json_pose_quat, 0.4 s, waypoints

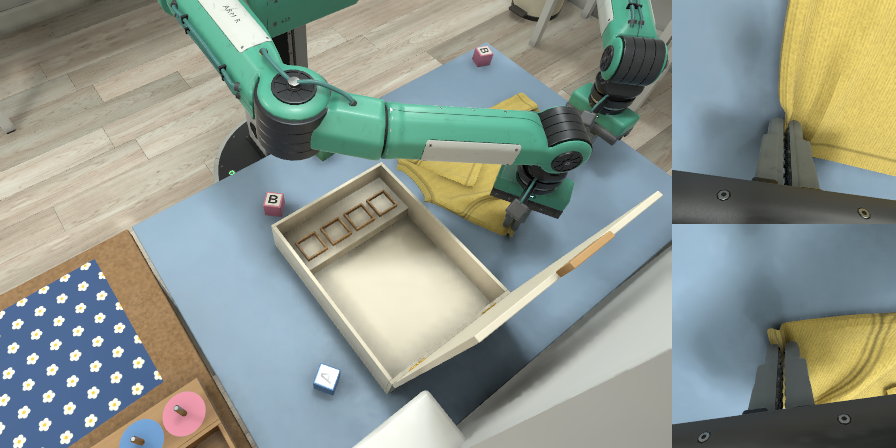R 696 45 779, 2 1 -100, -86 -50 -2, 4. L 648 278 775, 3 0 -100, -100 -1 -3, 3. Camera 882 -466 1474, -43 30 -85, 56 83 1
{"right": {"position": [0.696, 0.045, 0.779], "rotation": [0.008, -0.867, 0.498, -0.007], "gripper": 0.004}, "left": {"position": [0.648, 0.278, 0.775], "rotation": [0.011, -0.709, 0.705, -0.008], "gripper": 0.003}}

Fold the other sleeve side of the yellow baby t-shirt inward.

{"right": {"position": [0.684, 0.046, 0.808], "rotation": [0.029, -0.828, 0.559, -0.045], "gripper": 0.002}, "left": {"position": [0.642, 0.279, 0.786], "rotation": [0.041, -0.708, 0.704, -0.042], "gripper": 0.000}}
